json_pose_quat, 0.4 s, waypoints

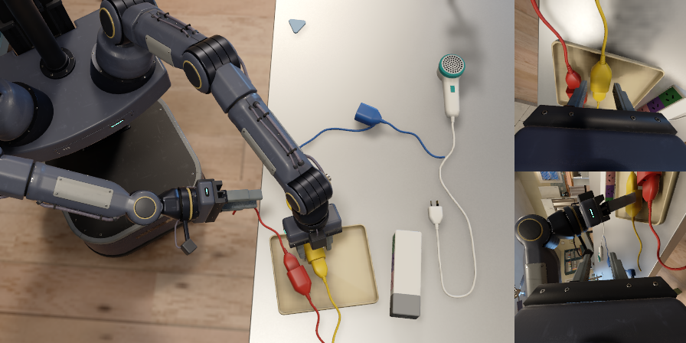R 592 231 160, 32 90 -29, -9 -28 -96, 35. L 718 304 51, 24 -4 -97, 21 98 1, 48. Camera 997 73 1401, -34 15 -93, 49 87 -4
{"right": {"position": [0.592, 0.231, 0.160], "rotation": [0.585, -0.793, 0.133, -0.103], "gripper": 0.035}, "left": {"position": [0.718, 0.304, 0.051], "rotation": [0.122, 0.105, 0.987, -0.009], "gripper": 0.048}}

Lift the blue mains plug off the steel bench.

{"left": {"position": [0.680, 0.319, 0.082], "rotation": [0.104, 0.190, 0.976, -0.003]}}
